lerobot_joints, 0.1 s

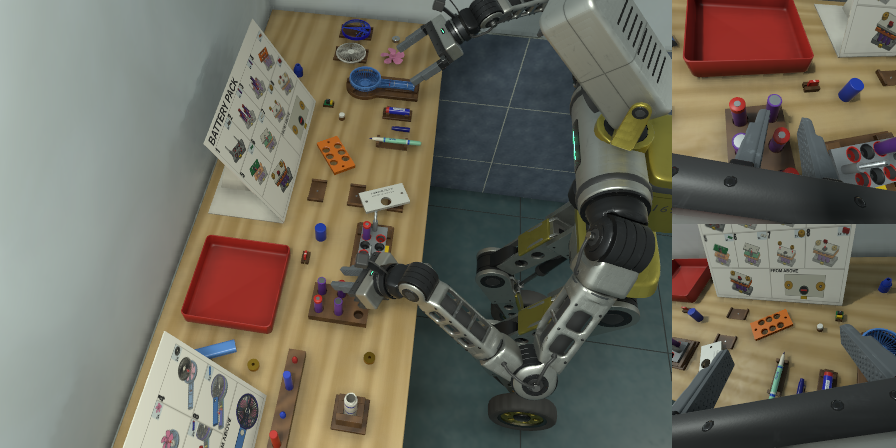R joints -47 87 53 129 -106 43 22, 458 -300 231, 76 30 -57, 37 -93 0, 110. L joints 16 32 -8 114 -142 69 2, 535 237 96, 74 -27 -62, -35 -94 0, 30. Torso joints 383. Base. Camera 428 859 1224, 10 -55 -83, -99 -17 -1
{"right_j1.pos": -47.3, "right_j2.pos": 87.4, "right_j3.pos": 53.5, "right_j4.pos": 129.1, "right_j5.pos": -106.1, "right_j6.pos": 43.3, "right_j7.pos": 22.5, "right_grip.pos": 100, "left_j1.pos": 16.5, "left_j2.pos": 32.0, "left_j3.pos": -8.0, "left_j4.pos": 113.7, "left_j5.pos": -142.0, "left_j6.pos": 69.5, "left_j7.pos": 1.7, "left_grip.pos": 27, "t1.pos": 383.4, "forward.pos": 0.0, "left.pos": 0.0, "turn_left.pos": 0.0}

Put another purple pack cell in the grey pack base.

{"right_j1.pos": -47.3, "right_j2.pos": 87.4, "right_j3.pos": 53.5, "right_j4.pos": 129.1, "right_j5.pos": -106.1, "right_j6.pos": 43.3, "right_j7.pos": 22.5, "right_grip.pos": 100, "left_j1.pos": 16.0, "left_j2.pos": 31.9, "left_j3.pos": -8.2, "left_j4.pos": 113.5, "left_j5.pos": -142.3, "left_j6.pos": 68.9, "left_j7.pos": 1.5, "left_grip.pos": 27, "t1.pos": 383.4, "forward.pos": -0.1, "left.pos": 0.0, "turn_left.pos": 0.0}
